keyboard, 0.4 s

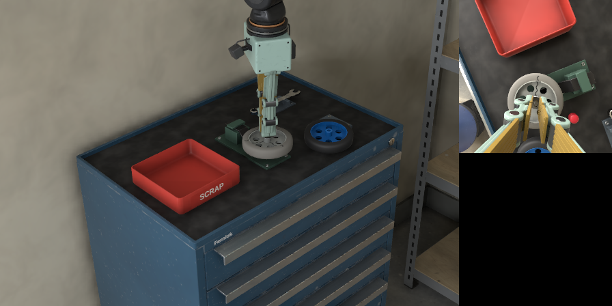R 58 910 1542, 0 100 0, -20 0 98, 12. Camera 1001, -2 54 84, 100 3 0

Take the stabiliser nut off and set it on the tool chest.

> r1 q35 x12
